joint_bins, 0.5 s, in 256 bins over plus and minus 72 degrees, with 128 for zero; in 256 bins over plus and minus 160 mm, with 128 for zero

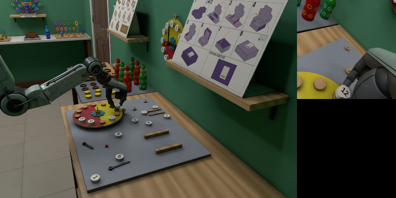R joints 31 8 105 6 -77 -9, 568 -243 77, 0 0 -100, 93 -36 0, 13, tips 20 34 148, 21 80 150, 8 54 76, -14 52 68. Torso joints 666. Base. Camera -303 -932 610, 79 45 -42, 51 -86 2

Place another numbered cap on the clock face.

128 127 125 128 133 127 0 128 128 128 128 128 128 128 128 128 128 128 128 128 128 128 128
